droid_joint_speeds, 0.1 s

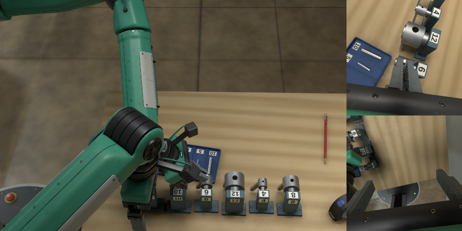R joints 105 39 -92 95 -78 97 -124, 607 -195 321, 0 0 -100, 0 -100 0, 110. L joints 97 9 -120 90 -125 69 -69, 690 10 98, 61 15 -78, 26 -97 2, 6. Torso joints 641. Camera 761 -628 1137, -13 61 -78, 99 14 -5

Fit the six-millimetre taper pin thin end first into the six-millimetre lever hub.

[0.00, 0.00, 0.00, 0.00, 0.00, 0.00, 0.00, 0.00, -0.03, 0.10, 0.21, -0.22, 0.67, -0.14, -0.56, 1.00, -0.001]
